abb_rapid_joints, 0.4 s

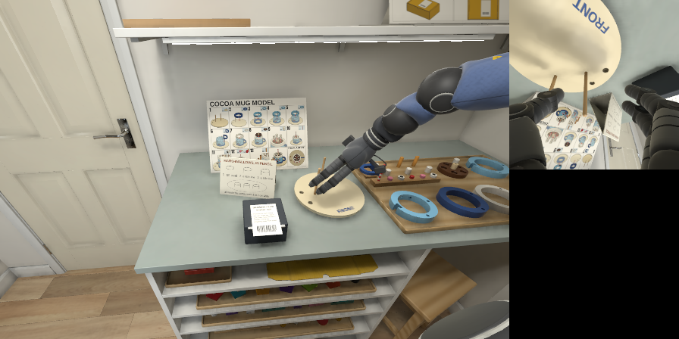R joints 17 121 -25 133 -32 15 18, 559 -487 113, 44 31 -85, -48 87 7, 100, tips 0 -62 177, 15 61 178, -15 61 178. Torso joints 589. Base. Head -24 33. Camera 133 -45 525, 76 -34 -55, -41 -91 0
MoveAbsJ [17.5,121.5,-25.3,133.2,-32.0,14.9,17.5], vmax, fine, tool0;
g_MoveTo 100.3;
Set_thumb [0.0,-62.2,176.9];
Set_index [15.2,60.7,177.9];
Set_middle [-15.2,60.5,178.1];
Set_torso [589.5];
Set_base [0.0,0.0,0.0];
Set_head [-24.4,33.4];

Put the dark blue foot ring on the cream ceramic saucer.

MoveAbsJ [19.8,124.2,-22.3,132.0,-33.4,20.5,19.9], vmax, fine, tool0;
Set_thumb [0.0,-62.0,176.8];
Set_index [15.2,60.9,178.6];
Set_middle [-15.2,60.9,178.1];
